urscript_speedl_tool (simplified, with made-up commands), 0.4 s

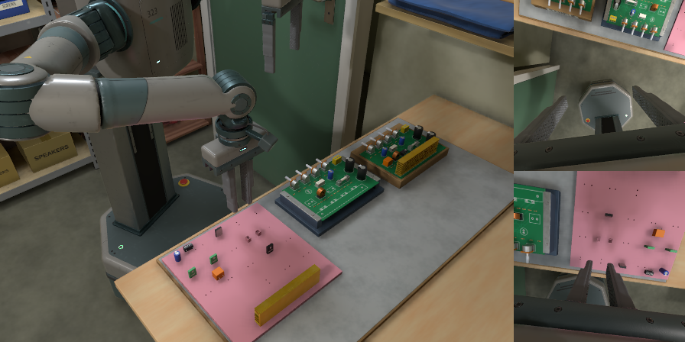R -52 663 705, 1 100 0, -77 1 -64, 28. L 52 488 1033, 0 100 0, -47 0 -88, 128. Base. Camera 753, -2 64 77, 100 2 0

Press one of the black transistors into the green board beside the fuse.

right: speedl(in_tool([-0.009, 0.087, 0.050, 0.00, 0.02, 0.02]), a=5)
right: rq_move(200)
left: speedl(in_tool([0.000, 0.000, 0.000, 0.00, 0.00, 0.00]), a=5)
left: rq_move(0)
set_base([0.000, 0.000, 0.000])
